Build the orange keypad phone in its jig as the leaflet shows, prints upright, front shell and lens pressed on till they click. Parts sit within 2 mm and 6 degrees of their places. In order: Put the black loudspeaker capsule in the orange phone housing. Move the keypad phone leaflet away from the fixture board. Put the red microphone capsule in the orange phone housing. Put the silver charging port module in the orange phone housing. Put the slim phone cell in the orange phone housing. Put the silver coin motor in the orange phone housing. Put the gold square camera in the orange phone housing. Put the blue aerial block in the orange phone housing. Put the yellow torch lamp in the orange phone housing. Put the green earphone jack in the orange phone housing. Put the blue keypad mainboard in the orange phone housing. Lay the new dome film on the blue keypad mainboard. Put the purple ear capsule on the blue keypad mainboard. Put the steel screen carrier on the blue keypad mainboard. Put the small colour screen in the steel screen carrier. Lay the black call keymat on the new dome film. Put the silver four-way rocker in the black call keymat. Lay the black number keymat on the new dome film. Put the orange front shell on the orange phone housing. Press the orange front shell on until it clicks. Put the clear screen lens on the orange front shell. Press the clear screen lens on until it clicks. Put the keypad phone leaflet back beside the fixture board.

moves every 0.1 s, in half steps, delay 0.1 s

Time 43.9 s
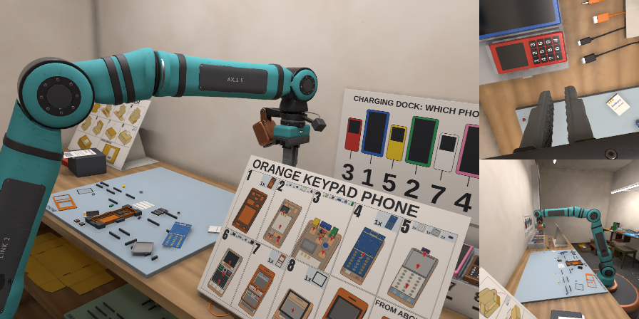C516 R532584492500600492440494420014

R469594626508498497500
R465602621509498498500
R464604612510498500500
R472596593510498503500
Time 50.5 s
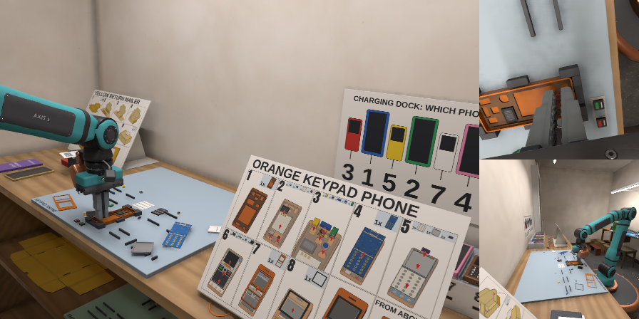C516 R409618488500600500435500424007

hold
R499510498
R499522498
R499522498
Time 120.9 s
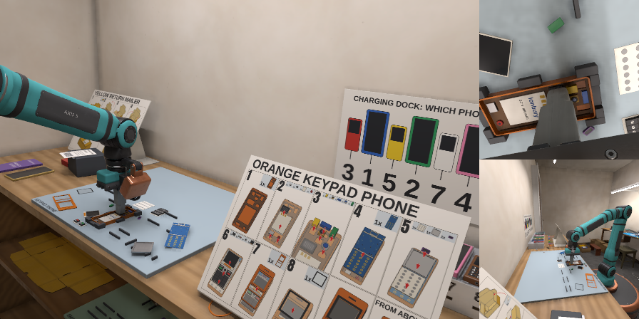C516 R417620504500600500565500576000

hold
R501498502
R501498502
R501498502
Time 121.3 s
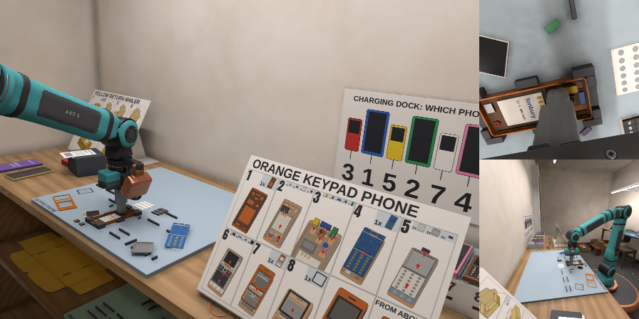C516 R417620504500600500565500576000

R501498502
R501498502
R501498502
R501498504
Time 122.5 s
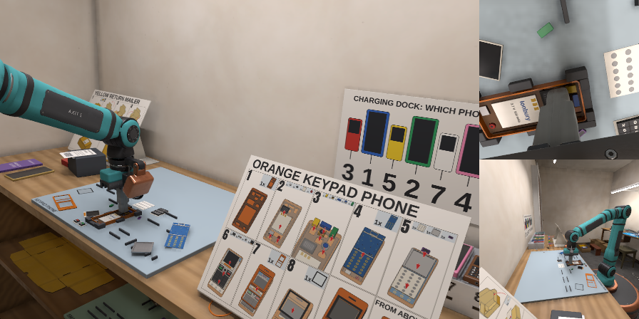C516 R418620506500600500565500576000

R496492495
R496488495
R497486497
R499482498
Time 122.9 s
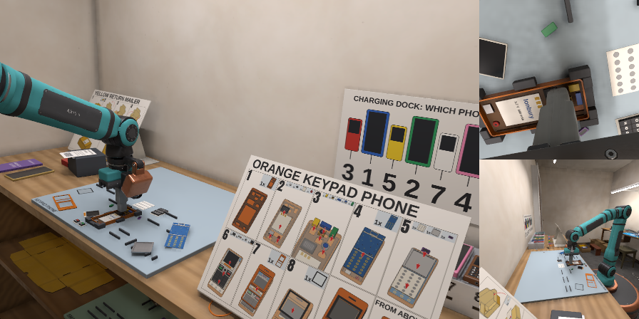C516 R417619505500600500565500576000

R500480497
R500482497
hold
hold
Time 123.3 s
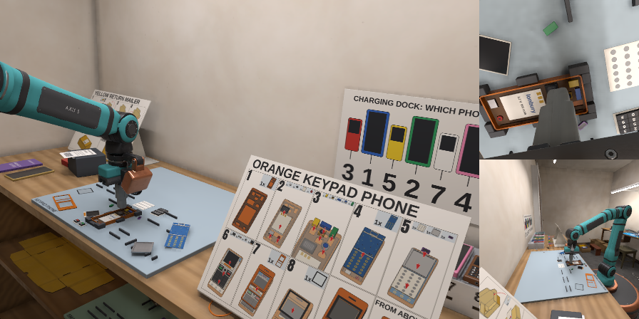C516 R417617505500600500565500576000

hold
hold
R482490516500490500526
R463482531500478500500
R443482550500458500500
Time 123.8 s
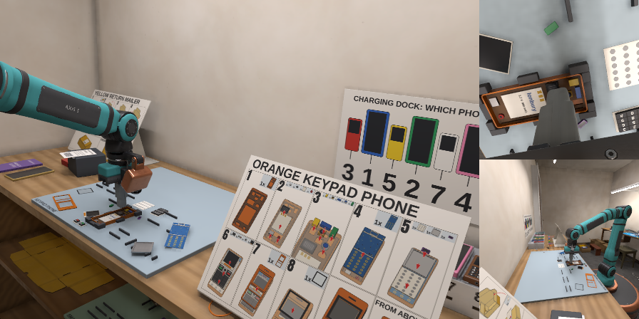C516 R417616505500600500564500577003

R432488560500442500500
R434500557501446502500
R446508546501462502500
R467506528503480501500
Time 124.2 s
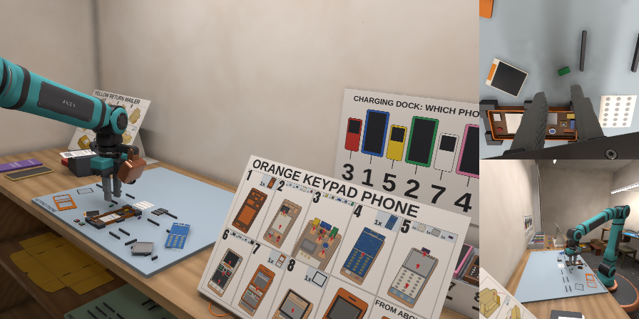C516 R407614514500600499541500591026

R484504513
hold
hold
R499498498500500500500
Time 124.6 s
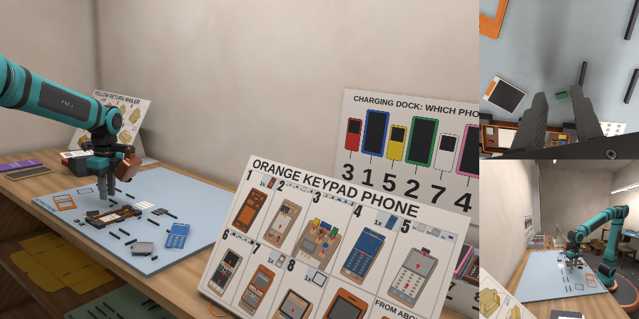C516 R403615518500600500533500595026

hold
R497502499500498500474
R496508499500494500500
R496514499
R496516499500496500500
R497518499
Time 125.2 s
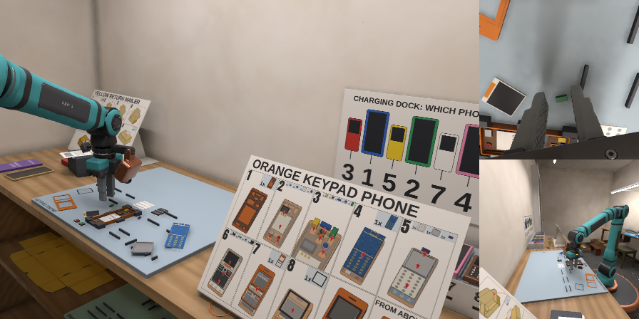C516 R402617518500600500530500595018

R499516498500498500500
R499516498
R499512498
R499510498
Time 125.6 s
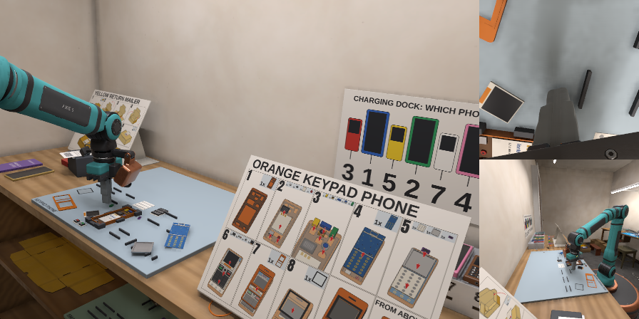C516 R402620518500600500529500596000

R499506498
R501504498
R503502497
R505500496
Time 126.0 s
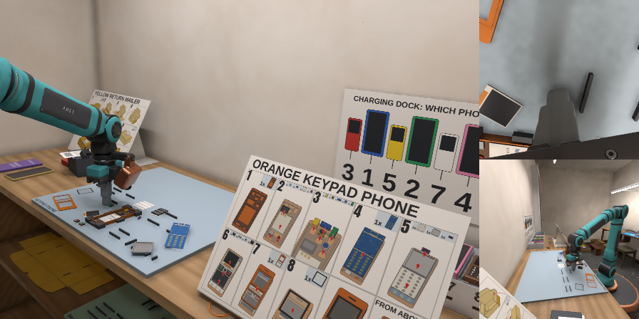C516 R402622518500600500529500596000

R507498496
R509498495
R513498494
R519498492
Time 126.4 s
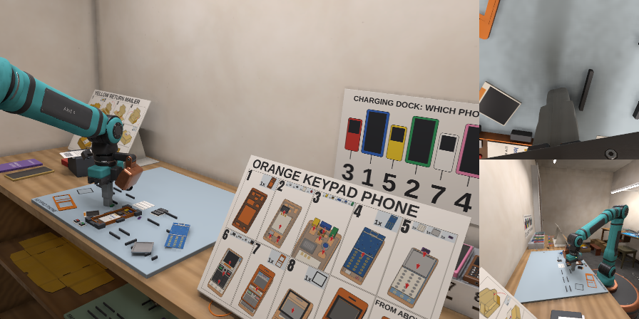C516 R403622518500600500529500596000

R524498490
R526498490
R524498490
R519496492
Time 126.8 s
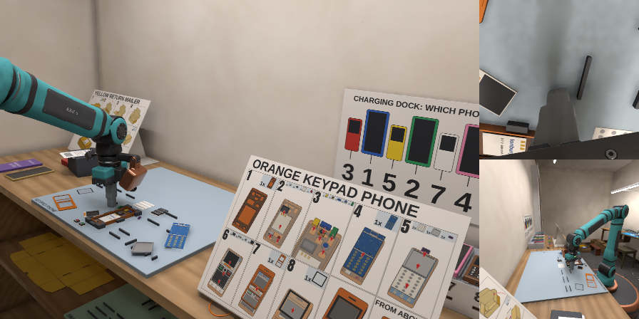C516 R407622517500600500529500596000

hold
hold
R499496498
R498492499
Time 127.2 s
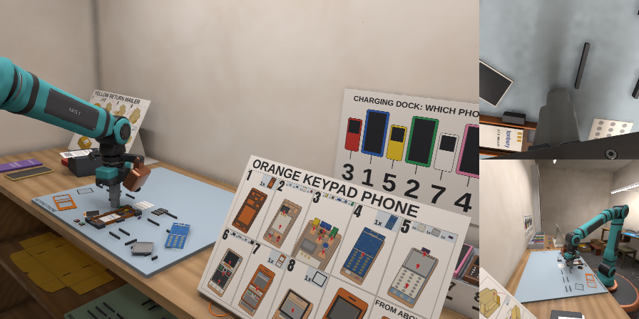C516 R409622516500600500529500596000

R498486499
R498484499
hold
R499492498
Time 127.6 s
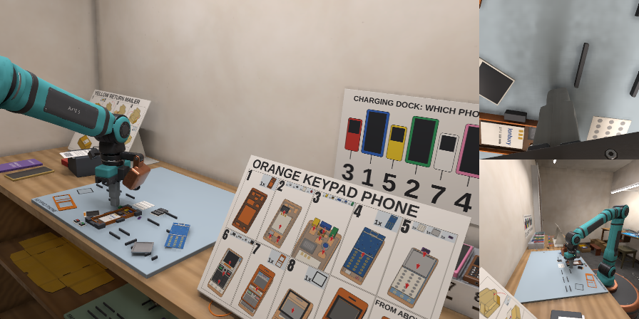C516 R409620516500600500529500596000

hold
hold
hold
R511480495500500500521
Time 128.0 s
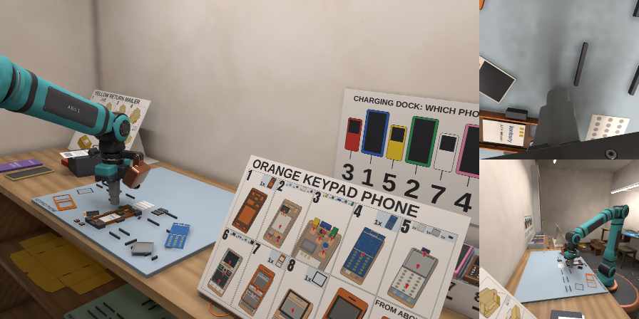C516 R409620516500600500529500596000

R520464492
R520466492
R511478495
hold
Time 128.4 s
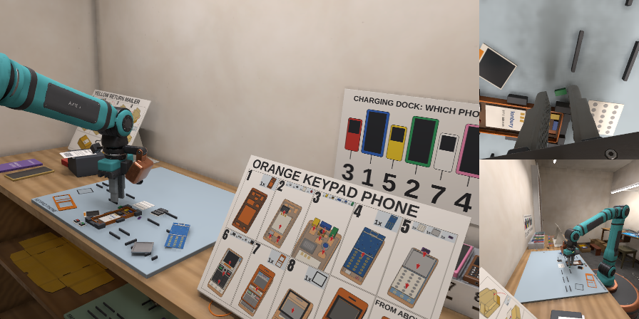C516 R412615515500600500529500596021

hold
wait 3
R502510499
R502522499500498500500
R502530499
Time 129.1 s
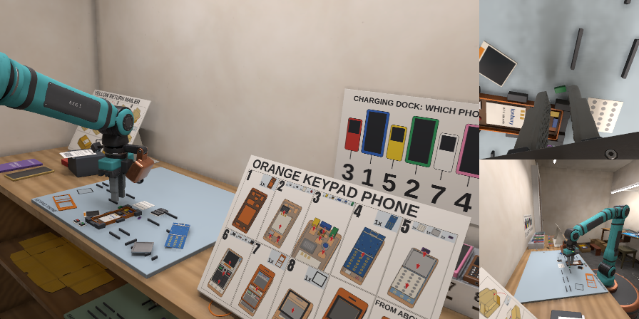C516 R412615515500600500529500596021

R501528498
R501520498
R501514498
R499508498
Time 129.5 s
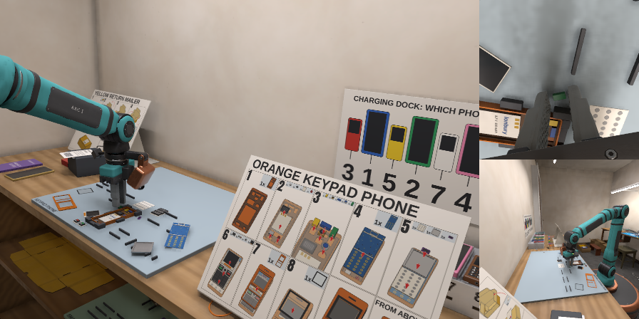C516 R412620515500600500528500596021

hold
hold
R499498498500500500497
hold
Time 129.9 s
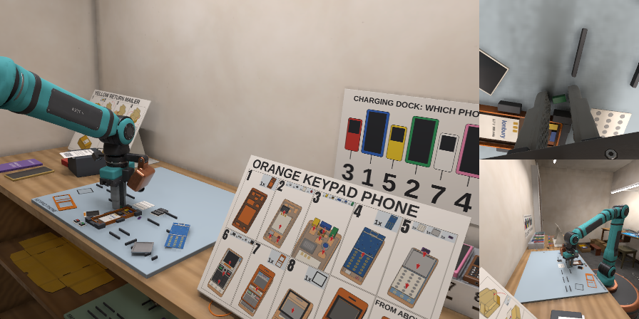C516 R412621515500600500528500596021

R499498498500500500497
hold
R499498498502500499497
hold
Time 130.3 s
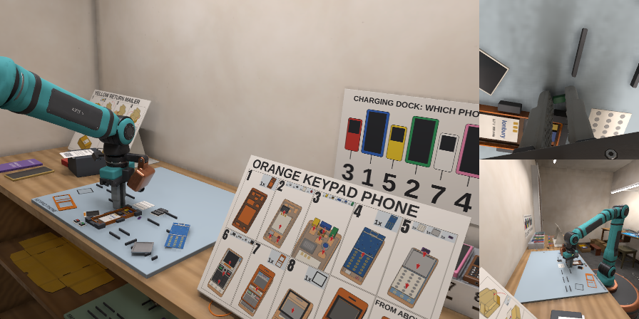C516 R412621515500600500528500596015

R499498498500500500497
hold
hold
hold
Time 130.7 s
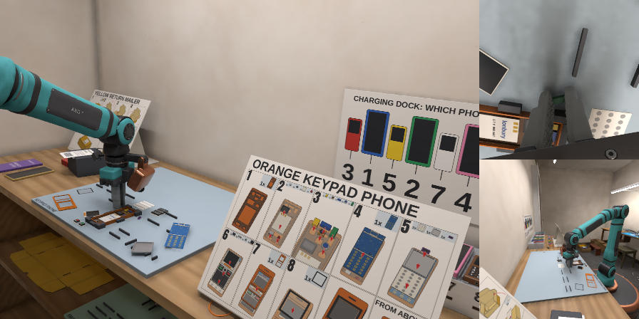C516 R412622515500600500528500596014

R499494498
R501488498
R506470492502502499500
R513454481500510500500
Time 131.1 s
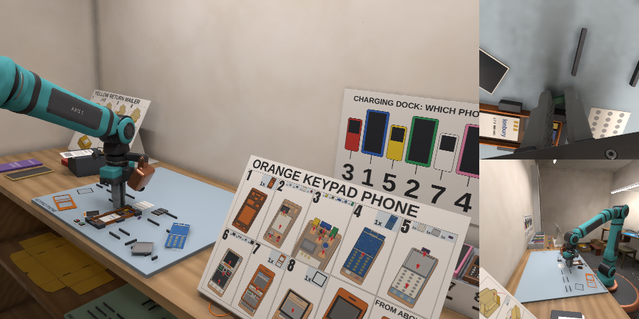C516 R412621515500600500528500596014

R530454460500538500500
R547468441500564500500
R551494436500566500500
R544514445500552500500
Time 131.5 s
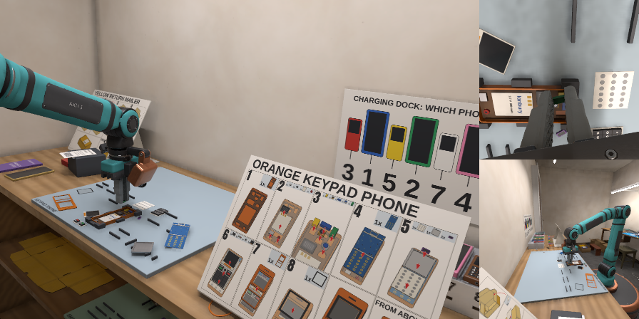C516 R418614509500600500550500587014

R530518465499530498500
hold
R505502493499506498500
R500500497500502500500
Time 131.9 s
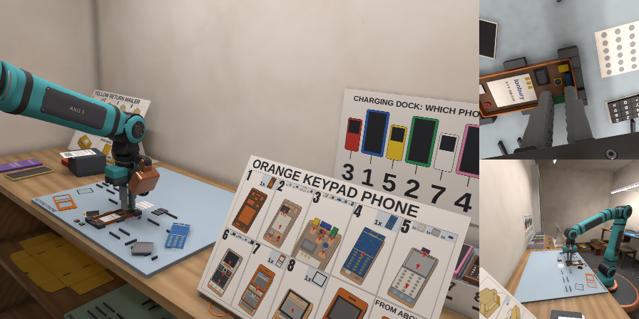C516 R423617503500600500564500577014

hold
R499498498
R499504498
R499518498
R499524498
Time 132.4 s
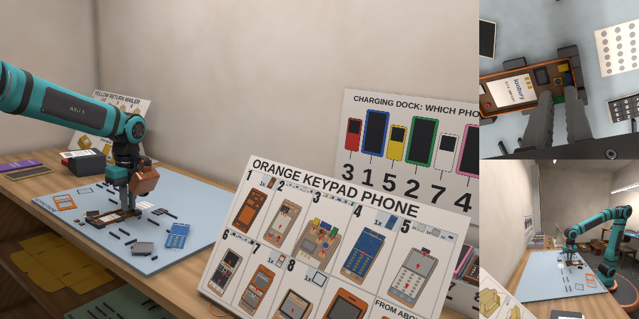C516 R423617503500600500565500576014

R499518498
R499508498
hold
R499500498500500500510
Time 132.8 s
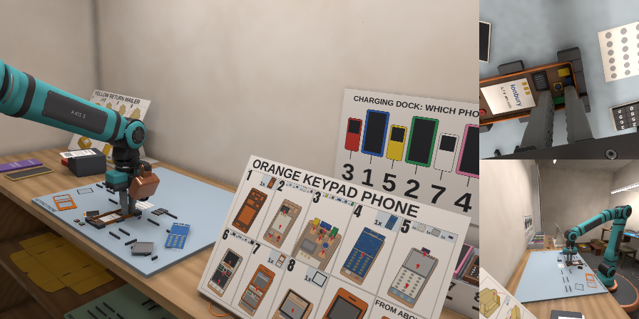C516 R422621503500600500565500576014

R499498498500500500503
hold
R500498500502500499497
R499496498
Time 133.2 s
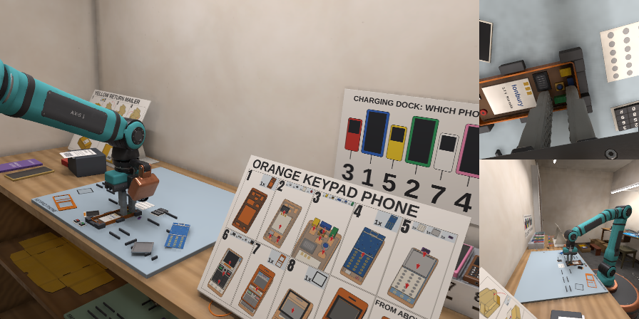C516 R422621503500600500565500576017

R499494498
R499492498
R499488498
R499486498
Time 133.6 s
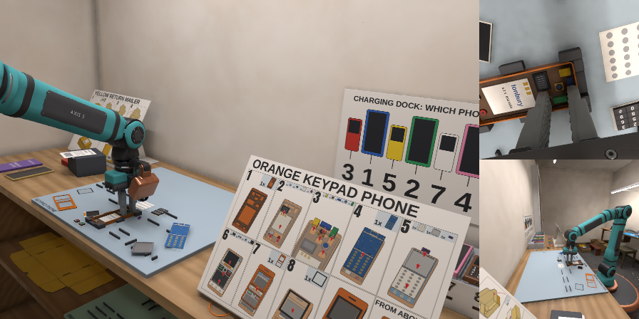C516 R422620503500600500565500576019

R500484500
R499488498500500500497
hold
R500496497
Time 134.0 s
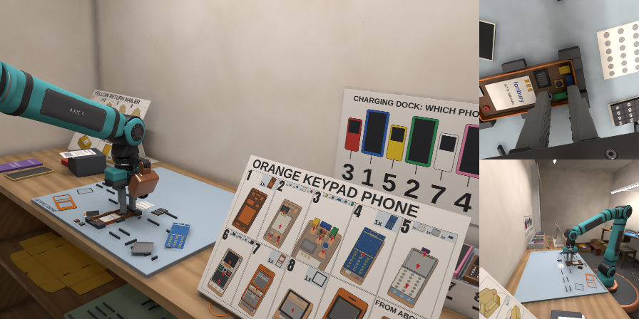C516 R422618503500600500565500576016

hold
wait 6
R497498500
hold
hold
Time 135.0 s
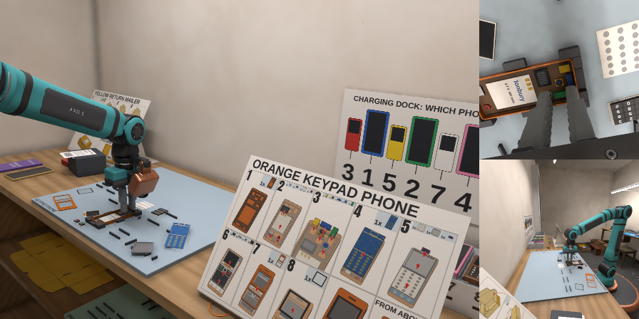C516 R422618503500600500565500576016

hold
R487502488500500500484
R476506478
R478508477
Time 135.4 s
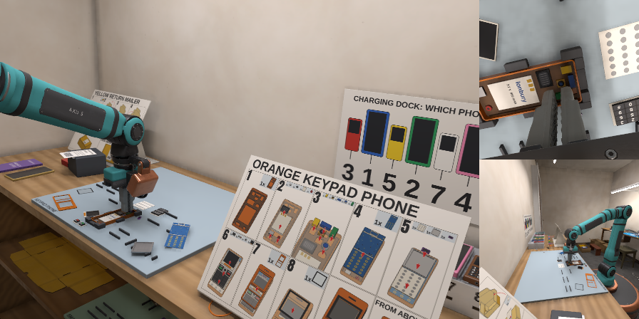C516 R421618502500600500565500576000

R486508486
R495508494
R499508498
R500504500
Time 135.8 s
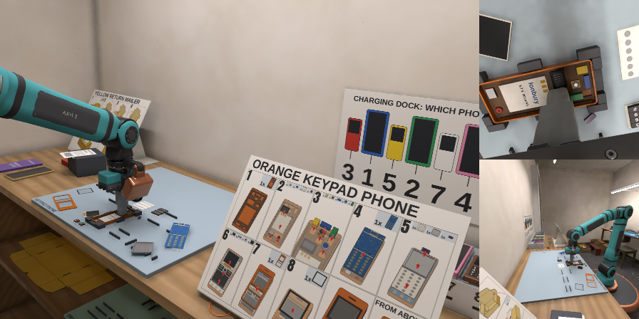C516 R419620500500600500565500576000

R503500503
R503498503
R503498503
R501498502
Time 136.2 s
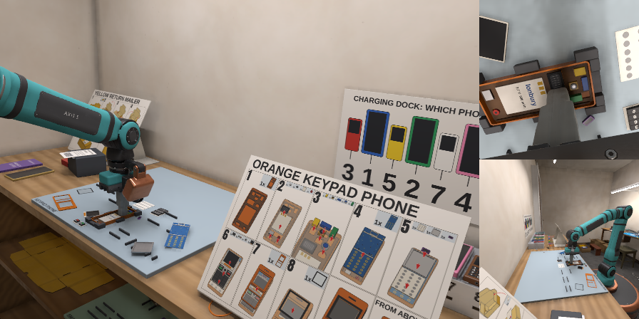C516 R419621501500600500565500576000

R501498502
R503498500
R503498500
R503498500
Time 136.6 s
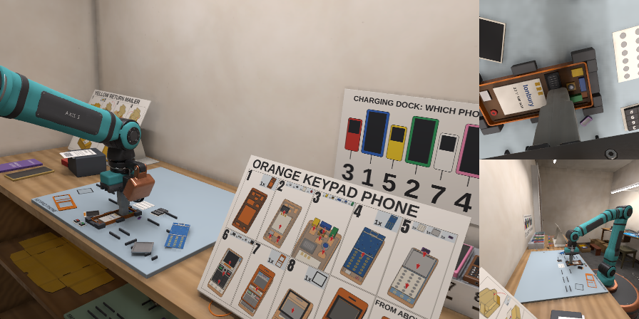C516 R420621501500600500565500576000

R501498502
R501498502
R503498500
R503498500
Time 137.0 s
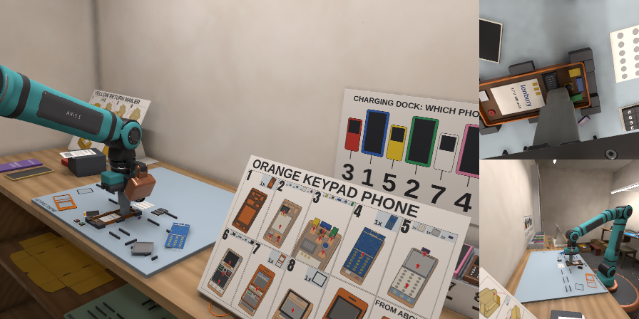C516 R420621501500600500565500576000

R503498500
R503498503
hold
hold
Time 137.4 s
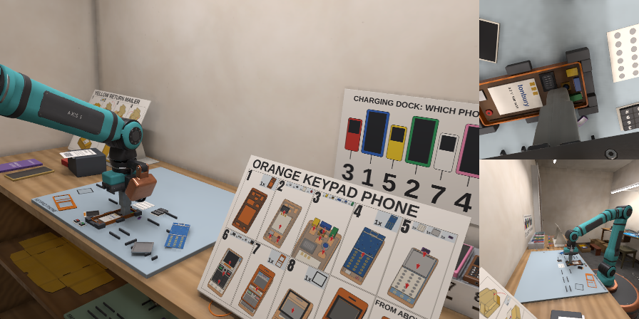C516 R421621502500600500565500576000

hold
R500496497
R499496496
R498494494
R495492494
R496488495
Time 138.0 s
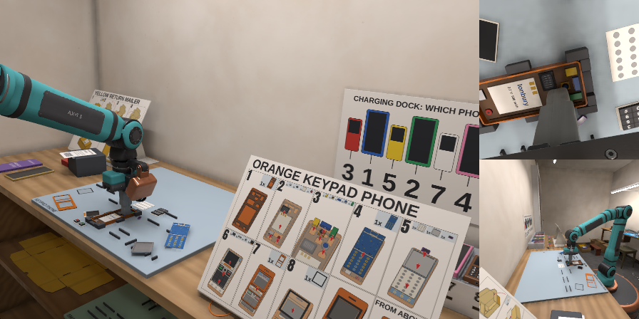C516 R421620502500600500565500576000

R497484497
R499480498
R499478498
hold
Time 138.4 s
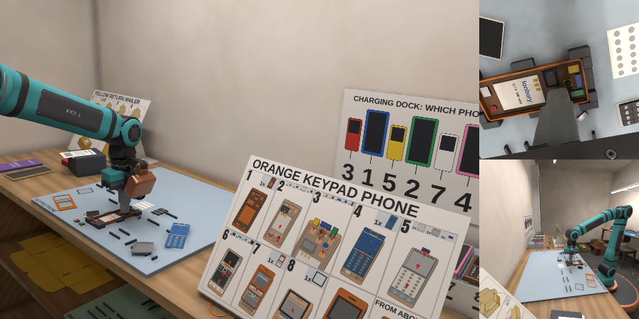C516 R421618501500600500565500576000

hold
hold
hold
R524484482501494502513
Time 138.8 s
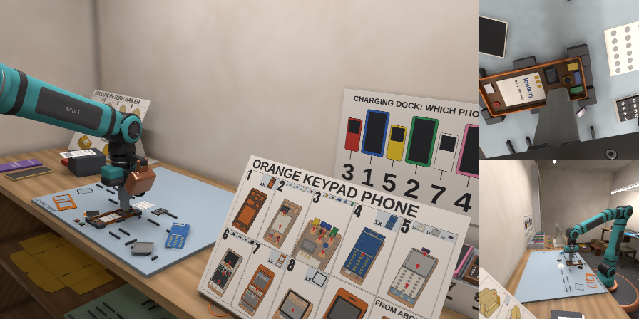C516 R421617501500600500565500576000

R551474462503488503500
R583470441504474505500
R603476427507462505500
R616486421508452507500
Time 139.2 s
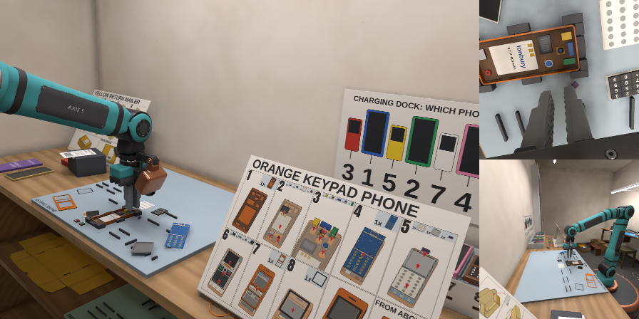C516 R430613495498600502557500582013

R620492417509446506500
R621498417510444506500
R616500418511446504500
R601506427510456503500
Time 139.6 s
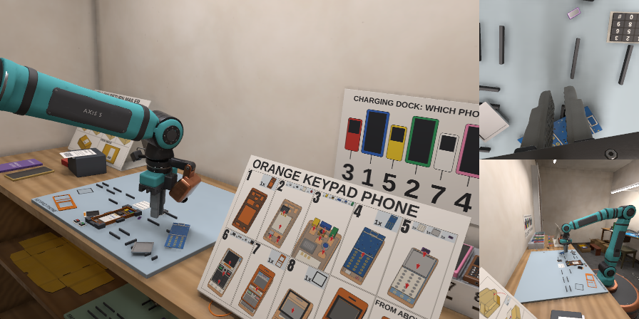C516 R449612482492600506530497595013

R580510443507470502500
R549508463504484499500
R525504482
hold
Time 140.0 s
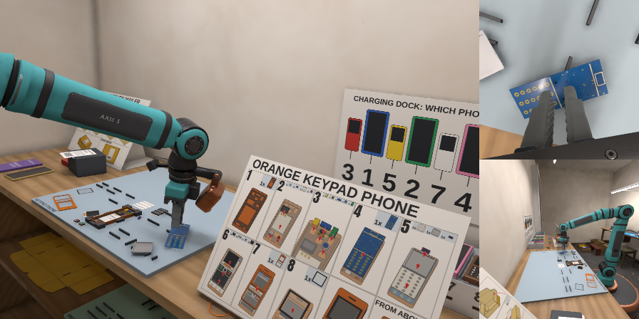C516 R462614473489599509514493599013

hold
hold
hold
R498510498500490500500
R497522496500482498500
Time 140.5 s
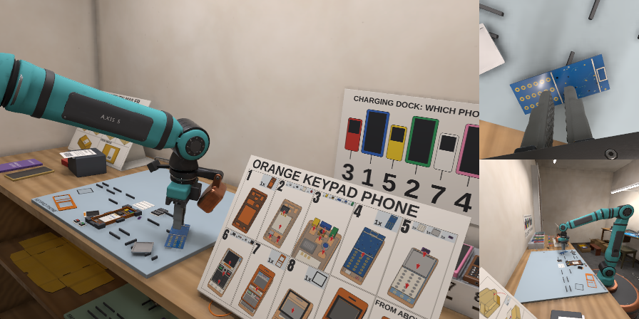C516 R463614473490599508513493599013

R498530496502482498500
R498530498502486498500
R498524498
R498516500
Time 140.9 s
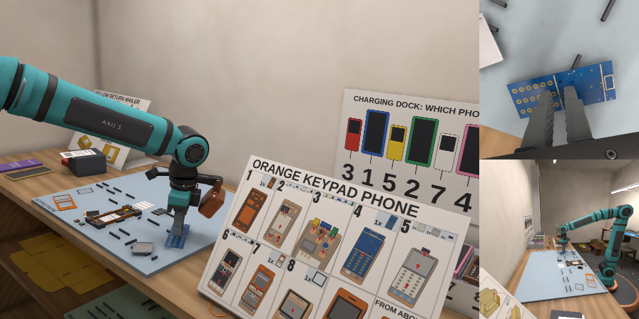C516 R462619472490599508504492600013

hold
R498502500
R498500498
R498500498500500500497
hold
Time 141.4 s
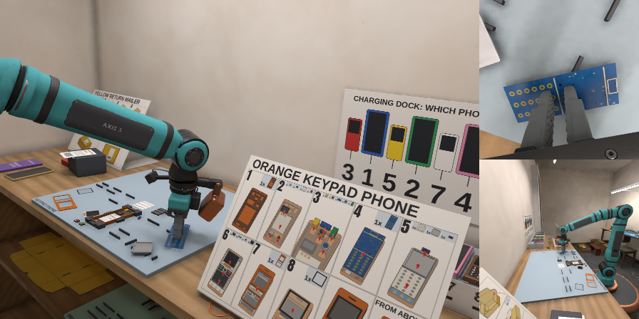C516 R462620472490599508503492600013

hold
hold
hold
R498498500500500500497
hold
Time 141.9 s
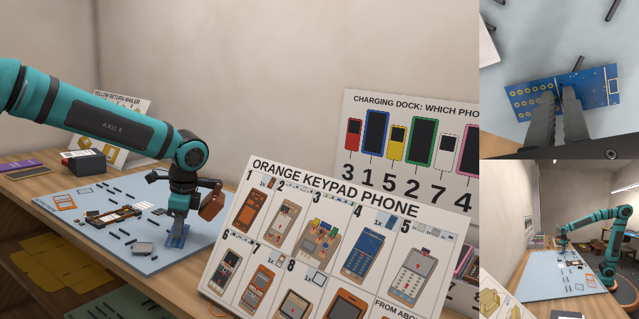C516 R462620472490599508503492600004

R498498500500500500497
hold
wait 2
R498496498
R498492498
